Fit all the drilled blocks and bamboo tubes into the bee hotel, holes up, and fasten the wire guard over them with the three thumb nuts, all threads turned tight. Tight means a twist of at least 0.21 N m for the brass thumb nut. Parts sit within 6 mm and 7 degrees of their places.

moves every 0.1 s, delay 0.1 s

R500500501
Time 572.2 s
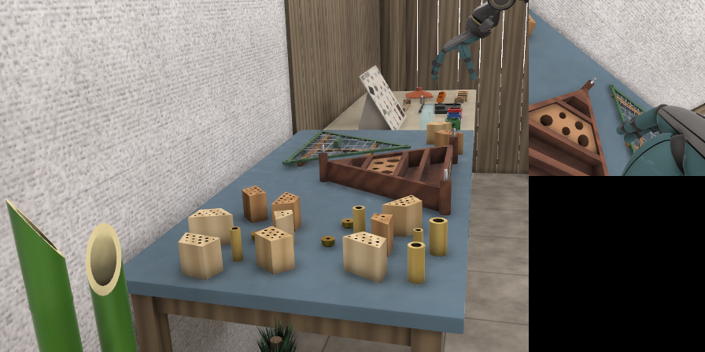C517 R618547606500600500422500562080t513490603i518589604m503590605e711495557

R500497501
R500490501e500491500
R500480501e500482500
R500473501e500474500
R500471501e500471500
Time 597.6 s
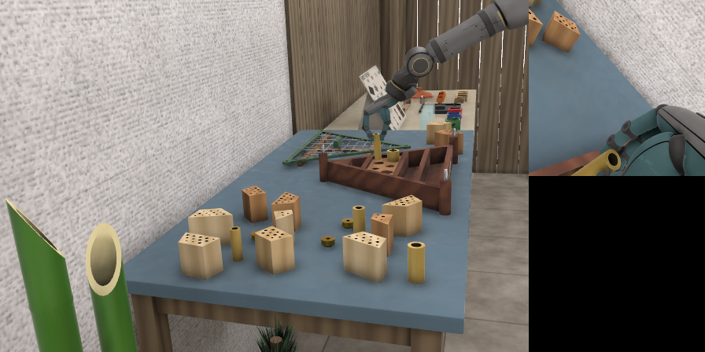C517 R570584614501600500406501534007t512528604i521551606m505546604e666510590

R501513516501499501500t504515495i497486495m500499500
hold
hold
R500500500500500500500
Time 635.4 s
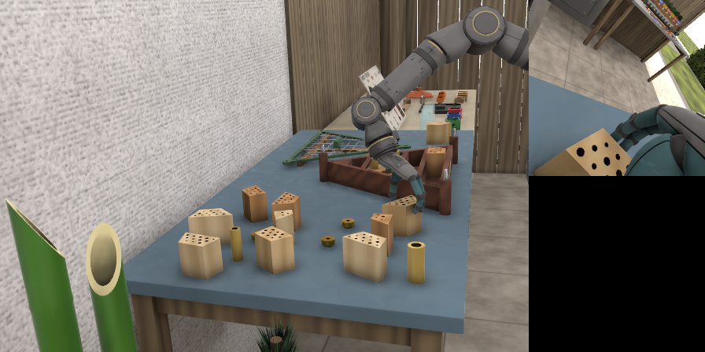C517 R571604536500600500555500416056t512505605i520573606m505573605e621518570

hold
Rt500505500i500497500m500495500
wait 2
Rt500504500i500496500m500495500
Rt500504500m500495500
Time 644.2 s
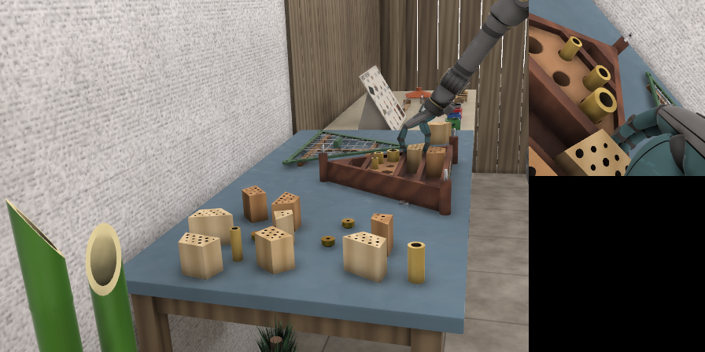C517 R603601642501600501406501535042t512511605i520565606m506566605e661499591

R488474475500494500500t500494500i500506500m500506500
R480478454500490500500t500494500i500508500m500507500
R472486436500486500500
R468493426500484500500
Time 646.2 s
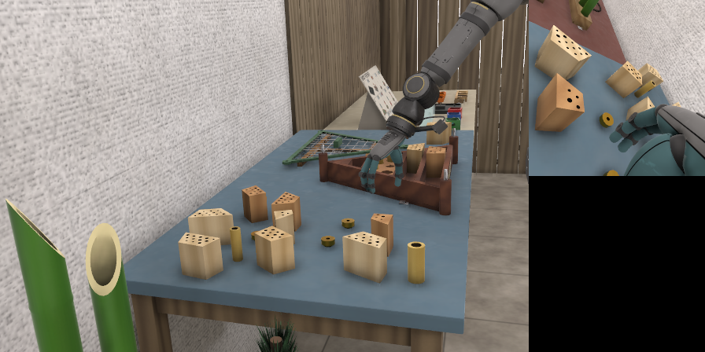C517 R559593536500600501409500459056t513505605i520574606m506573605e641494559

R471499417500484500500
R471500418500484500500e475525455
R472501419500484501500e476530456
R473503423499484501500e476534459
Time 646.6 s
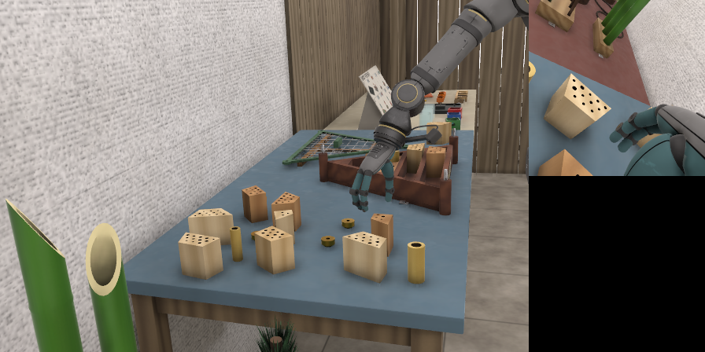C517 R550593510501600501417501444056t513505605i520574606m506573605e633500546

R479509439499487501500e479533469
R486515458500491501500e482528480
R493514477e488519490
R497509490e493510496
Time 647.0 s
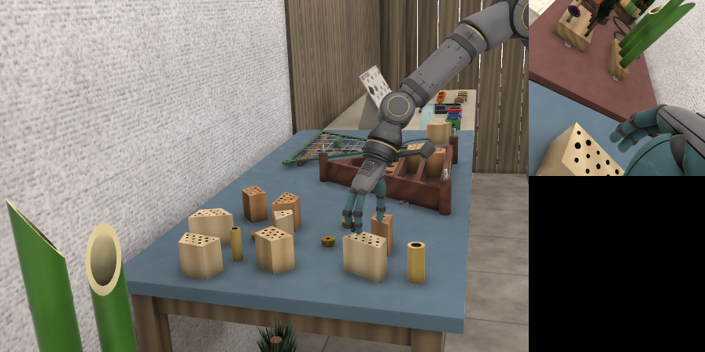C517 R544596492500600501425501433056t513505605i520574606m506573605e626510535

R499503497499499500500e497504499
hold
R500500501
hold
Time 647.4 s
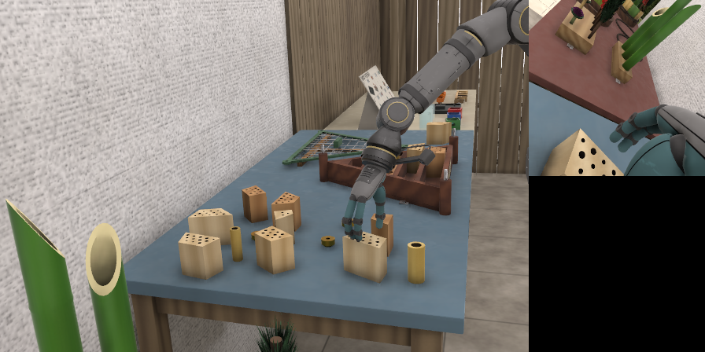C517 R543598490500600500426500432056t513505605i520574606m506573605e624512534

hold
hold
hold
R501499502
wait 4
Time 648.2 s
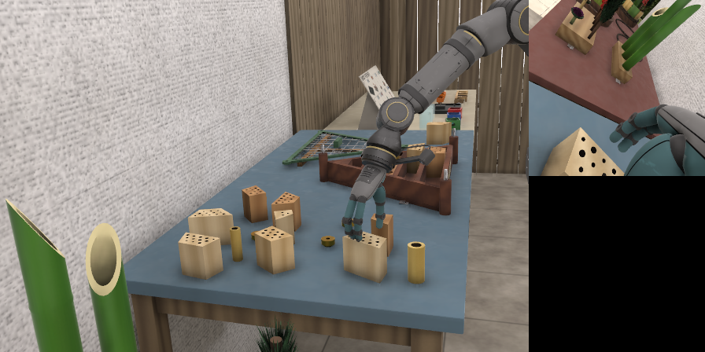C517 R543598490500600500426500432056t513505605i520574606m506573605e624512534

R500505501
R500511501500500501500
R500517501
R500518501
R501514501
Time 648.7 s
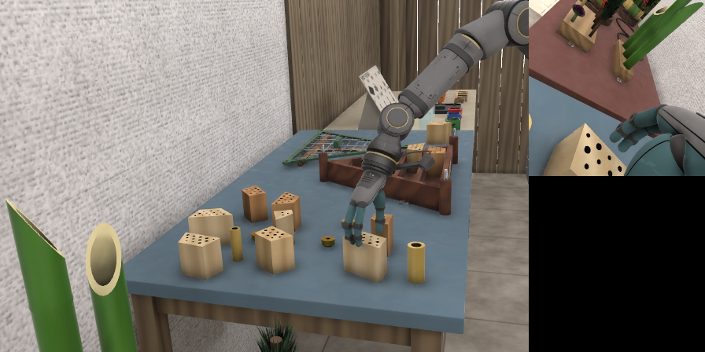C517 R543601490500600500426500432056t513505605i520574606m506573605e623513534

hold
hold
hold
R500500501
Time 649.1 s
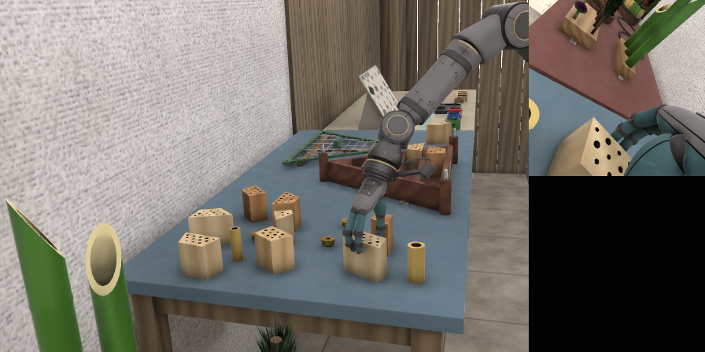C517 R543604490499600500426500432056t513505605i520574606m506573605e622515535

hold
Rt500502500i500498500m500497500
Rt500504500i500496500m500495500
Rt500504500
Rt500504500i500496500m500495500
Rt500504500i500495500m500495500
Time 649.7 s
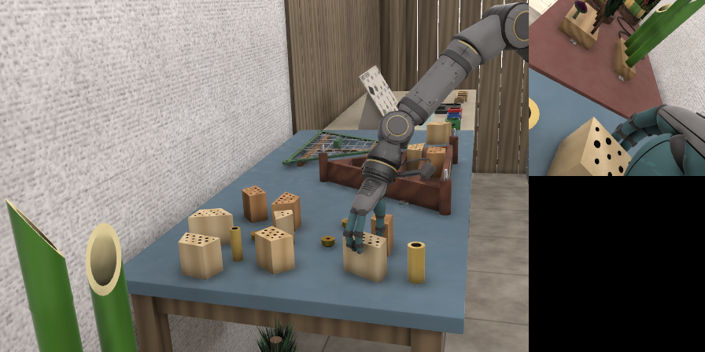C517 R543604490499600500426500432050t513508605i520571606m506569605e622515535

Rt500504500m500495500
Rt500504500i500495500m500498500
Rt500504500i500495500m500501500
Rt500499500i500494500
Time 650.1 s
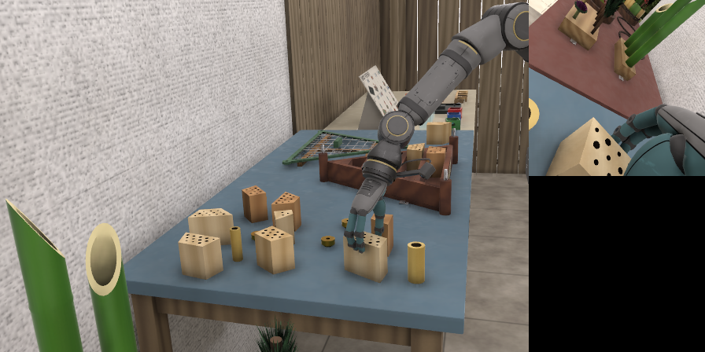C517 R543604490499600500426500432041t513511605i520566606m506565605e622515535

Rt500503499i500498499m500497499
Rt501513498i499494499m500493498
Rt501522496i499492498m499489497
R500497501t502523495i499490498
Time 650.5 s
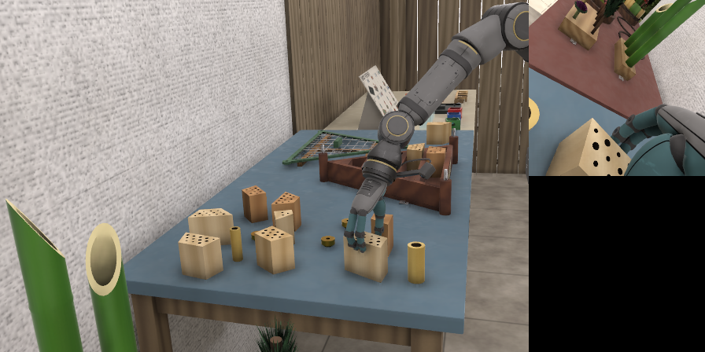C517 R543604490499600500426500432039t513512604i520564605m506564605e622515535

R500488501t501523495i499488498m499489497
R501475502
R502456505500502500500
R504441511500505500500t502522495
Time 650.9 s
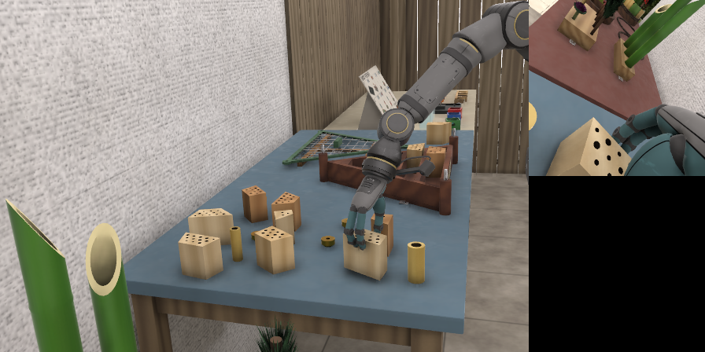C517 R543602490500600500426500432037t513513604i520563605m505564605e623514535

R509441529500509500500
R516450549500513500500
R522465566500516500500
R525477576500517499500
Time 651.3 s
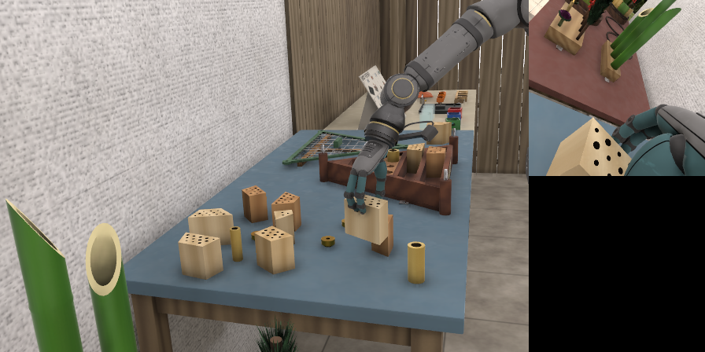C517 R545586497499600500422499438037t513513604i520563605m505563605e631503537

R527487579500518499500
R528493581500518499500
R529497582500518500500
R530499582501518500500
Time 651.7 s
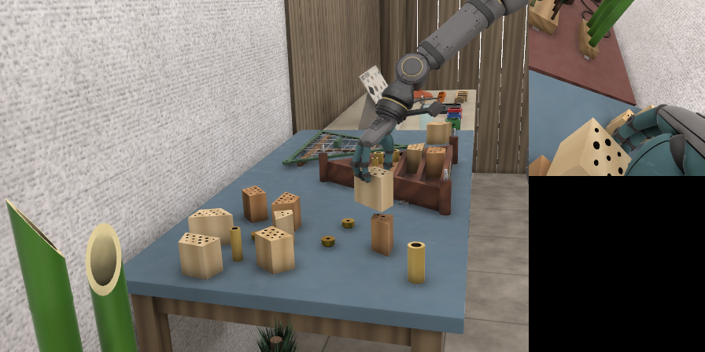C517 R553580520499600500411499454037t513513604i520563605m505563605e642493545

R530500581501518499500
R530500581501518499500
R531500581500517499500
R532500580500517499500
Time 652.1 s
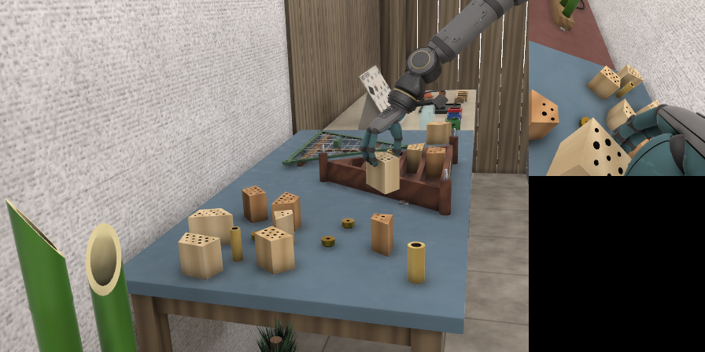C517 R562579544499600500404500471037t513513604i520563605m505563605e651488552

R533499580500517500500
R533499579500518500500
R533499579500518500500
R534500579500518499500
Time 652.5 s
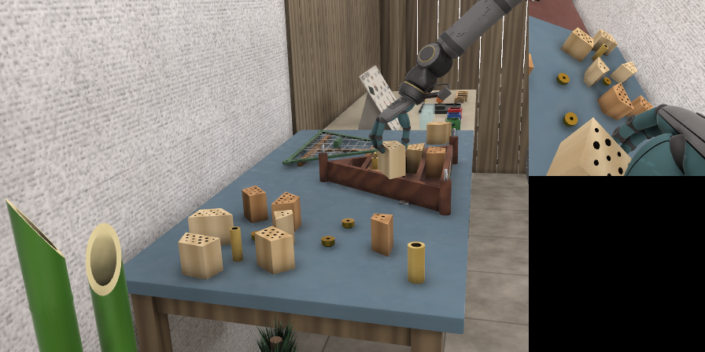C517 R572579569500600500401500489037t513513604i520563605m505563605e658486556

R534500578500518499500
R535500578501518499500
R535500578501518500500
R535500578501518500500e496503511
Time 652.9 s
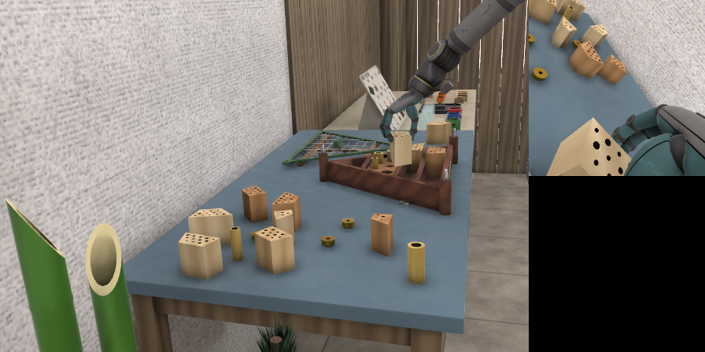C517 R583579595500600500401500511037t513513604i520563605m505563605e661485560

R535503577500518500500
R533507572500517500500
R526515554500513500500
R517521535501509500500
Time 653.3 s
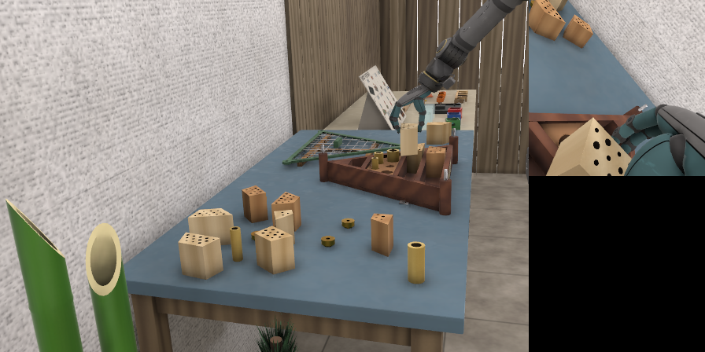C517 R593580616500600500404500527037t513513604i520563605m505563605e659487564

R508518517
R503512507
hold
hold
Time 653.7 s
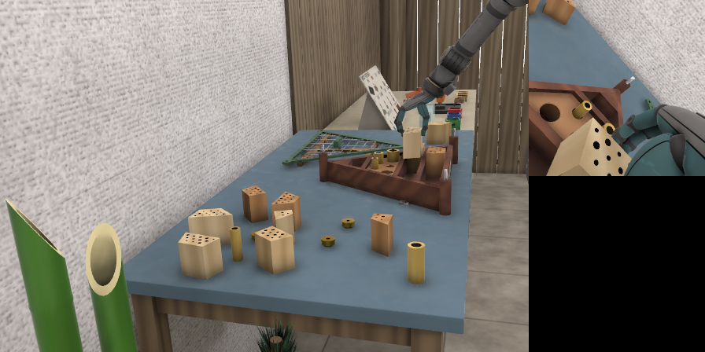C517 R597585625500600500406500534037t513513604i520563605m505563605e656489568

hold
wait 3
R499499499
hold
hold
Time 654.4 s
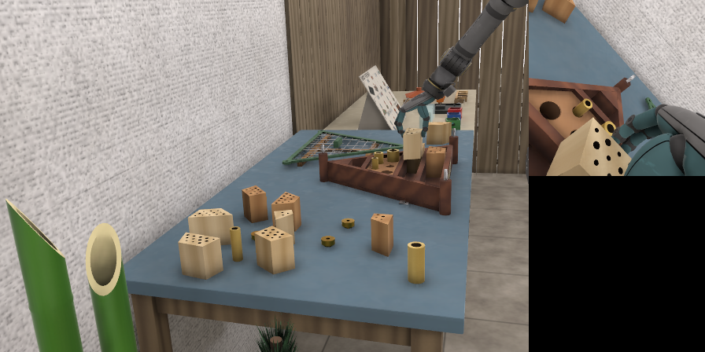C517 R597586625500600501406500534037t513513604i520563605m505563605e656489568

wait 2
R500500501
R500501502499499500500
R500502503
R500503504
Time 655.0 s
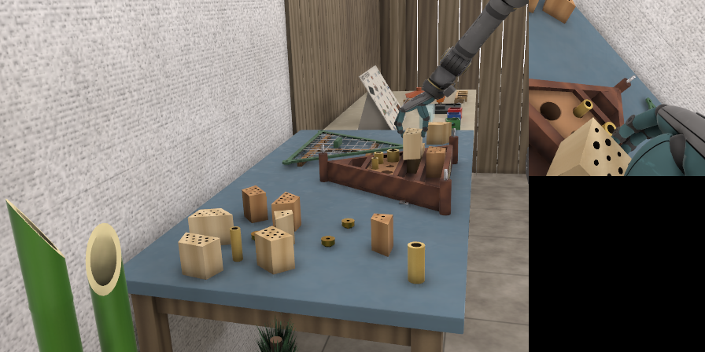C517 R597586624500600500406500534037t513513604i520563605m505563605e656489568

R500504503
R500505502
R500506501
R500507501
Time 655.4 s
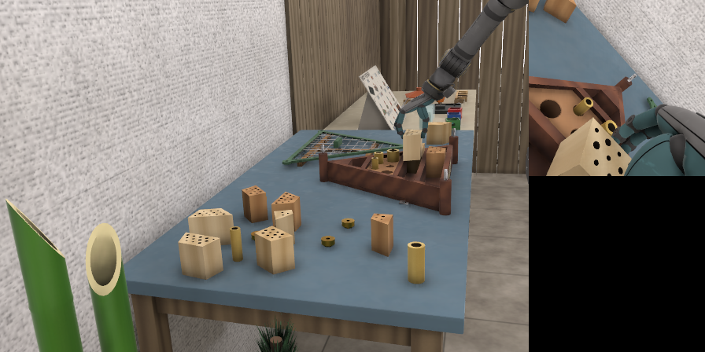C517 R597587625500600500406500533037t513513604i520563605m505563605e655489569

R500507501
R500507500
R500507500
R500508500
